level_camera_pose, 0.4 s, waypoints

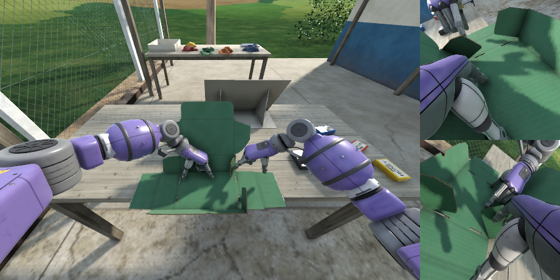R 154 453 322, -8 100 1, -99 -8 10, 71, tips 15 -12 123, 15 104 124, 6 44 74, -10 40 66. L -46 498 318, 1 97 -25, -100 0 -1, 73, tips 16 14 122, 15 -104 124, 6 -44 75, -10 -41 65. Base. Head 0 43. Camera 1290, 0 68 73, 100 0 0
R538613331492600501401492510071t500500500i500500500m500500500r500500500 L488624330501597475400500499073t500500500i500500500m500500500r500500500 B500500500 E500500

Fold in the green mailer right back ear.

R530620335500600510400500499070i501497501m500500501 L488626329500597475400500499057t497494502i499497498r500500501
